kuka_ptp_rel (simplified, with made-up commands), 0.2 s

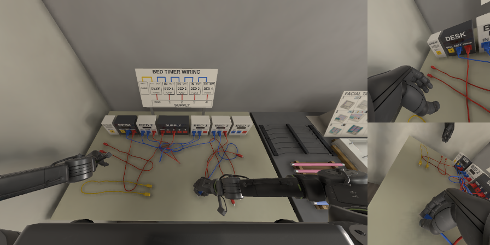R joints 41 53 -104 122 15 -31 38, 245 -77 28, -13 6 -99, 47 88 0, 9, tips 14 28 104, 18 50 105, 3 50 105, -10 48 102, -23 45 92. L joints 82 87 -128 131 13 -64 124, 360 380 133, 10 -10 -99, -71 -71 0, 28, tips 13 -19 104, 17 -60 105, 3 -59 105, -11 -60 102, -23 -62 91. Torso joints 839. Base. Head 0 50. Camera 129 1 705, 64 0 -77, 0 -100 0

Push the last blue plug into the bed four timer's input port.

R: PTP_REL {A1 -0.36, A2 -0.20, A3 0.04, A4 -0.67, A5 -0.29, A6 0.43, A7 0.03}
R: GRIP(0.0)
L: GRIP(27.4)
